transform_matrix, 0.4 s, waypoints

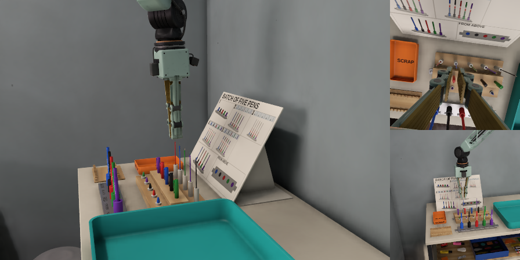R 636 -697 982, 0 -4 -100, -100 -1 0, 15. Camera -449 -431 1223, 94 -28 -21, -29 -96 -1
matrix: 0.007 -1.000 -0.004 0.636 -0.999 -0.006 -0.041 -0.697 0.041 0.004 -0.999 0.982; gripper: 0.015

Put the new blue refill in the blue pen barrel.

matrix: 0.016 -1.000 0.000 0.634 -1.000 -0.016 -0.004 -0.707 0.004 0.000 -1.000 0.980
